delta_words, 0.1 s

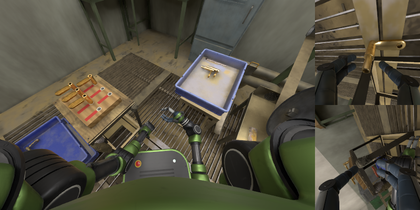R 42 676 352, -83 32 46, 9 89 -44, 40, tips 0 -29 146, 12 28 146, -12 28 146. L -138 1036 347, -6 91 41, -80 20 -57, 50, tips 0 34 145, 12 -33 147, -12 -33 147. Base. Head -4 58. Camera 1139, 0 85 53, 100 0 0

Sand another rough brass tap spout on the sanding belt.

R right 0 open 1t500500500i500500500m500500500 L near 1 close 10t500495500i500506500m500506500 B500500500 E500500
